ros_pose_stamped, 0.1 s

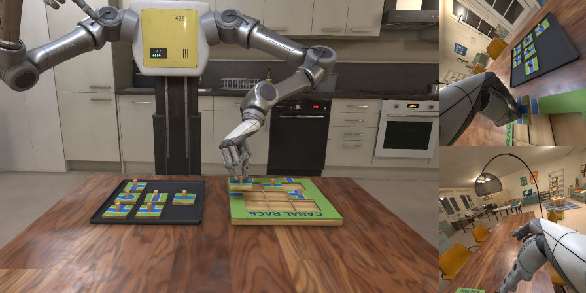R 594 -149 493, 22 75 -62, 98 -18 13, 104, tips 9 -10 133, 25 112 135, 7 113 135, -11 113 131. L 610 230 83, 32 17 -93, -46 89 1, 0, tips 16 -38 135, 17 -61 136, 7 -48 69, -11 -45 61. Camera 1333 140 351, -97 5 -25, 5 100 1
right_pose: {position: {x: 0.5937, y: -0.1491, z: 0.4932}, orientation: {x: -0.674, y: -0.597, z: -0.368, w: 0.233}}
right_gripper: {position: 0.1037}
right_thumb: {thumb_x: 0.0088, thumb_y: -0.0099, thumb_z: 0.1331}
right_index: {index_x: 0.0249, index_y: 0.1122, index_z: 0.1349}
right_middle: {middle_x: 0.0065, middle_y: 0.1127, middle_z: 0.1354}
right_ring: {ring_x: -0.0114, ring_y: 0.1131, ring_z: 0.1314}
left_pose: {position: {x: 0.6102, y: 0.2297, z: 0.0826}, orientation: {x: -0.232, y: 0.955, z: 0.047, w: 0.177}}
left_gripper: {position: 0.0003}
left_thumb: {thumb_x: 0.0164, thumb_y: -0.0377, thumb_z: 0.1345}
left_index: {index_x: 0.0174, index_y: -0.0606, index_z: 0.1356}
left_middle: {middle_x: 0.0071, middle_y: -0.0477, middle_z: 0.0694}
left_ring: {ring_x: -0.0107, ring_y: -0.0454, ring_z: 0.0611}

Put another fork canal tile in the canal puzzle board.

right_pose: {position: {x: 0.5935, y: -0.1487, z: 0.4934}, orientation: {x: -0.674, y: -0.597, z: -0.368, w: 0.232}}
left_pose: {position: {x: 0.5979, y: 0.2632, z: 0.0681}, orientation: {x: -0.230, y: 0.956, z: 0.058, w: 0.171}}
left_gripper: {position: 0.0000}
left_thumb: {thumb_x: 0.0172, thumb_y: -0.0493, thumb_z: 0.1304}
left_index: {index_x: 0.0194, index_y: -0.0488, index_z: 0.1308}
left_middle: {middle_x: 0.0071, middle_y: -0.0487, middle_z: 0.0678}
left_ring: {ring_x: -0.0107, ring_y: -0.0459, ring_z: 0.0606}
